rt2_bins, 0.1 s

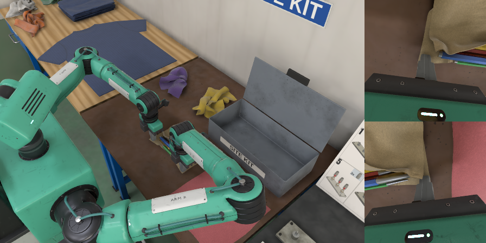R 483 -112 14, -1 0 -100, -2 -100 0, 0. L 485 97 14, 1 0 -100, -2 -100 0, 0. Base. Camera 49 -682 1012, 43 56 -71, 78 -62 -2

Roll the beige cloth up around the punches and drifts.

0 126 126 128 128 128 128 255 125 130 128 128 128 128 255 128 128 128
